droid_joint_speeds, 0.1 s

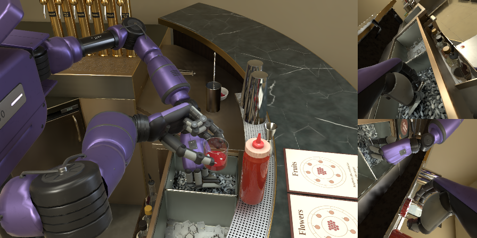R joints 107 4 -109 114 -161 76 -148, 750 149 1170, 91 -22 -36, 24 97 0, 74, tips 26 29 218, 42 129 220, 11 129 219, -18 75 98, -39 73 89. L joints 87 61 -115 106 94 -30 -37, 658 371 781, 9 10 -99, -30 95 7, 9, tips 25 -62 218, 41 -96 218, 11 -97 218, -17 -75 98, -39 -74 89. Torso joints 517. Camera 790 -718 1926, -14 80 -59, 99 15 -3

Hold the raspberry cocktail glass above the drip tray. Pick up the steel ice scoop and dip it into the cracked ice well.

[0.00, 0.00, 0.00, 0.00, 0.00, 0.00, 0.00, 0.65, 0.000, 0.000, 0.000, 0.000, 0.000, 0.000, 0.000, 0.000, 0.000, 0.000, 0.000, 0.000, 0.000, 0.000, 0.000, -0.07, -0.08, 0.04, -0.16, 0.26, -0.08, 0.08, 1.00, 0.000, 0.000, 0.000, 0.000, 0.000, 0.000, 0.000, 0.000, 0.000, 0.000, 0.000, 0.000, 0.000, 0.000, 0.000, 0.000]
